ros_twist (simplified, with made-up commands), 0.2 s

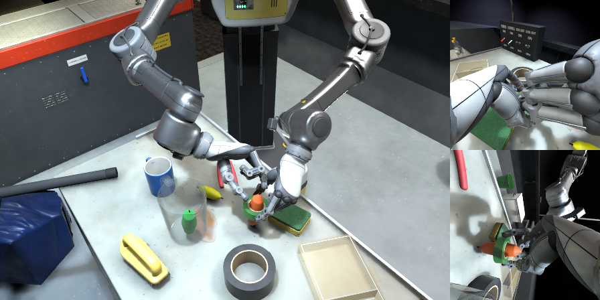R 815 -86 132, 64 42 -65, -52 85 4, 24, tips 14 22 134, 16 79 135, 7 47 80, -11 43 71. L 827 -77 83, 0 -61 -79, -100 0 0, 41, tips 12 -10 134, 17 -85 135, 7 -48 67, -11 -46 60. Camera 1418 -155 796, -75 1 -66, 5 100 -5

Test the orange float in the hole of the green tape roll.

right_twist: {linear: {x: 0.000, y: 0.000, z: 0.000}, angular: {x: 0.00, y: 0.00, z: 0.00}}
right_gripper: {position: 0.024}
right_thumb: {thumb_x: 0.000, thumb_y: 0.000, thumb_z: 0.000}
right_index: {index_x: 0.000, index_y: 0.000, index_z: 0.000}
right_middle: {middle_x: 0.000, middle_y: 0.000, middle_z: 0.000}
right_ring: {ring_x: 0.000, ring_y: 0.000, ring_z: 0.000}
left_twist: {linear: {x: 0.001, y: -0.007, z: -0.052}, angular: {x: 0.00, y: 0.00, z: 0.00}}
left_gripper: {position: 0.025}
left_thumb: {thumb_x: 0.000, thumb_y: 0.000, thumb_z: 0.000}
left_index: {index_x: 0.000, index_y: 0.000, index_z: 0.000}
left_middle: {middle_x: 0.000, middle_y: 0.000, middle_z: 0.000}
left_ring: {ring_x: 0.000, ring_y: 0.000, ring_z: 0.000}
